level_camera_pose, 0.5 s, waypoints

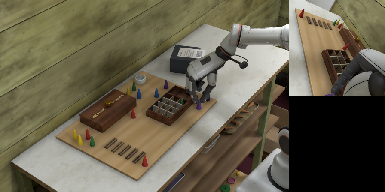R 193 1125 1508, -5 100 -1, -98 -5 -17, 0, tips 22 54 176, 23 78 178, 9 61 102, -14 57 90, -30 56 81. Camera 1182, -1 59 81, 100 2 0
R548781627495600499402495483000t500500500i500500500m500500500r500500500l500500500

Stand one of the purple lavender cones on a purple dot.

R546771627496600499401496484000t502516495i503485494m500500492r500501493l500501494
